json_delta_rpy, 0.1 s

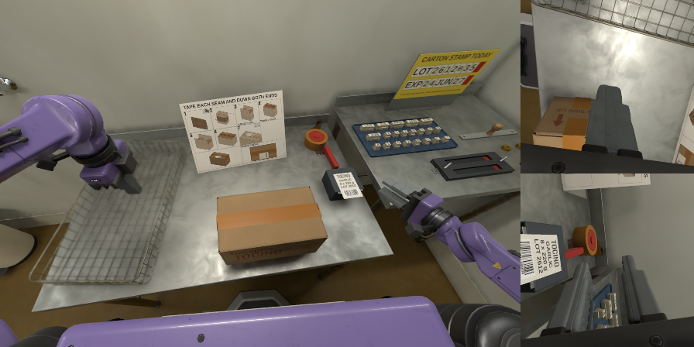R 410 -403 230, 88 40 -24, 22 10 97, 30. L 401 291 313, 0 0 -100, 100 0 0, 0. Base. Head -4 54. Camera 122 -4 732, 59 -4 -81, -7 -100 0

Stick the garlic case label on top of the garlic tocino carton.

{"right": {"position": {"x": 0.9, "y": -0.5, "z": -24.7}}}
